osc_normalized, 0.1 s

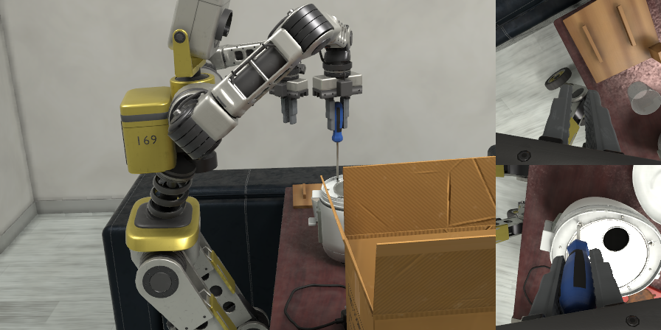R 378 47 320, -3 -2 -100, 94 34 -4, 24. L 290 391 243, -1 0 -100, 69 -73 0, 15. Base. Camera 128 -1618 817, 1 94 -33, 100 -4 -7

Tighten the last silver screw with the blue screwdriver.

[0.004, 0.002, 0.007, 0.003, 0.003, 0.229, 1.00, 0.000, 0.000, 0.000, 0.000, 0.000, 0.000, 0.74, 0.000, 0.000, 0.000]
